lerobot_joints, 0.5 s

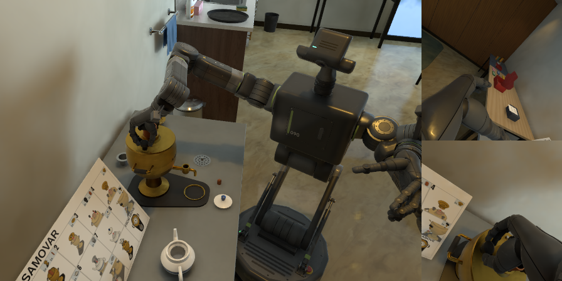R joints 140 59 -121 100 75 -102 103, 500 -426 284, 0 0 -100, 33 -95 0, 22, tips 15 25 124, 24 63 126, 6 62 125, -10 40 62, -21 39 56. L joints 67 46 -8 135 41 -97 117, 492 242 465, 73 -64 -24, -66 -75 -1, 96, tips 15 12 123, 21 -106 124, 4 -106 125, -13 -107 122, -28 -104 102. Torso joints 196. Base. Camera 1093 185 921, -69 -41 -60, -55 83 6
{"right_j1.pos": 139.9, "right_j2.pos": 58.9, "right_j3.pos": -121.4, "right_j4.pos": 100.4, "right_j5.pos": 74.9, "right_j6.pos": -101.6, "right_j7.pos": 102.5, "right_grip.pos": 23, "right_thumb_x.pos": 15.0, "right_thumb_y.pos": 25.4, "right_thumb_z.pos": 124.2, "right_index_x.pos": 24.1, "right_index_y.pos": 62.6, "right_index_z.pos": 125.7, "right_middle_x.pos": 6.3, "right_middle_y.pos": 62.1, "right_middle_z.pos": 124.9, "right_ring_x.pos": -9.7, "right_ring_y.pos": 39.8, "right_ring_z.pos": 62.4, "right_little_x.pos": -20.6, "right_little_y.pos": 39.1, "right_little_z.pos": 56.4, "left_j1.pos": 66.5, "left_j2.pos": 45.9, "left_j3.pos": -8.1, "left_j4.pos": 135.3, "left_j5.pos": 40.8, "left_j6.pos": -96.5, "left_j7.pos": 116.9, "left_grip.pos": 100, "left_thumb_x.pos": 15.1, "left_thumb_y.pos": 12.0, "left_thumb_z.pos": 123.1, "left_index_x.pos": 21.1, "left_index_y.pos": -105.6, "left_index_z.pos": 124.2, "left_middle_x.pos": 4.0, "left_middle_y.pos": -106.2, "left_middle_z.pos": 125.3, "left_ring_x.pos": -12.6, "left_ring_y.pos": -106.9, "left_ring_z.pos": 121.5, "left_little_x.pos": -28.1, "left_little_y.pos": -104.4, "left_little_z.pos": 102.2, "t1.pos": 195.8, "forward.pos": 0.0, "left.pos": 0.0, "turn_left.pos": 0.0}

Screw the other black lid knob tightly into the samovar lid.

{"right_j1.pos": 140.2, "right_j2.pos": 59.4, "right_j3.pos": -121.1, "right_j4.pos": 101.7, "right_j5.pos": 74.9, "right_j6.pos": -101.7, "right_j7.pos": 102.1, "right_grip.pos": 8, "right_thumb_x.pos": 15.1, "right_thumb_y.pos": 25.3, "right_thumb_z.pos": 124.0, "right_index_x.pos": 24.5, "right_index_y.pos": 61.9, "right_index_z.pos": 125.7, "right_middle_x.pos": 6.6, "right_middle_y.pos": 62.1, "right_middle_z.pos": 124.5, "right_ring_x.pos": -9.6, "right_ring_y.pos": 39.8, "right_ring_z.pos": 61.0, "right_little_x.pos": -21.0, "right_little_y.pos": 39.8, "right_little_z.pos": 54.4, "left_j1.pos": 66.5, "left_j2.pos": 45.9, "left_j3.pos": -8.0, "left_j4.pos": 135.4, "left_j5.pos": 40.9, "left_j6.pos": -96.5, "left_j7.pos": 116.9, "left_grip.pos": 100, "left_thumb_x.pos": 15.0, "left_thumb_y.pos": 12.0, "left_thumb_z.pos": 123.1, "left_index_x.pos": 21.1, "left_index_y.pos": -105.6, "left_index_z.pos": 124.2, "left_middle_x.pos": 4.0, "left_middle_y.pos": -106.2, "left_middle_z.pos": 125.3, "left_ring_x.pos": -12.6, "left_ring_y.pos": -106.9, "left_ring_z.pos": 121.5, "left_little_x.pos": -28.1, "left_little_y.pos": -104.4, "left_little_z.pos": 102.2, "t1.pos": 195.8, "forward.pos": 0.0, "left.pos": -0.1, "turn_left.pos": 0.0}
